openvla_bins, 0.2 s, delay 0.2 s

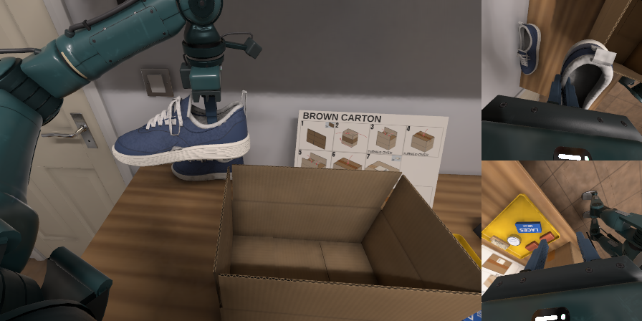R 468 266 261, -18 71 68, -46 55 -70, 55. L -59 -87 463, 0 70 72, 5 72 -69, 5. Base. Head 27 38. Camera 552, 0 -79 -62

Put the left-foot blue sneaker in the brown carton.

128 128 128 128 128 128 128 162 141 109 127 131 130 0 128 128 128 128 128
